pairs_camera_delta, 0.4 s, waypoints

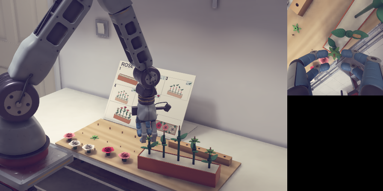R 9 162 1418, -1 93 37, 20 36 -91, 29, tips 19 -23 131, 18 22 131, -18 22 131, -18 -22 131. Base. Camera 802, 0 -93 -37

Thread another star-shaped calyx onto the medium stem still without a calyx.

position x=-22 y=-42 z=+4 rotation rx=+0.0 ry=-3.2 rz=-1.3 grip=+2 thumb thumb_x=+0 thumb_y=-1 thumb_z=+0 index index_x=+0 index_y=+1 index_z=-1 middle middle_x=+0 middle_y=+2 middle_z=+0 ring ring_x=+0 ring_y=-2 ring_z=+0 | base forward=+0 left=+0 turn_left=+0.0
